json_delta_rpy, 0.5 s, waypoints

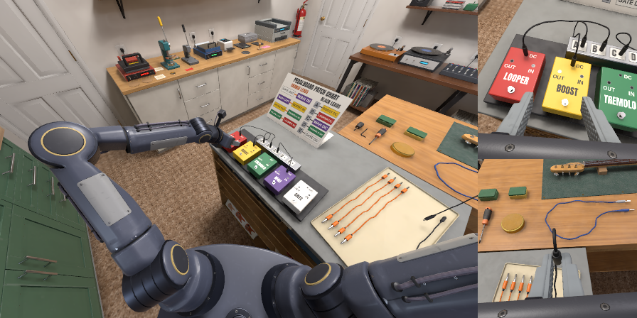R 395 -780 359, 56 -52 -64, -67 -74 0, 10. L 582 107 178, 59 -39 -71, -55 -84 0, 58. Base. Camera 49 9 688, 64 8 -77, 12 -99 0

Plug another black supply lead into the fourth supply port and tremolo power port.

{"right": {"position": {"x": 7.9, "y": 1.9, "z": 22.9}, "rotation": {"roll": 0.0, "pitch": 0.0, "yaw": -0.1}, "grip": 0.00}, "left": {"position": {"x": -57.5, "y": -96.1, "z": -5.1}, "rotation": {"roll": -0.1, "pitch": -0.1, "yaw": 1.2}, "grip": 0.68}, "base": {"forward": 0.6, "left": 0.2, "turn_left": 0.0}}
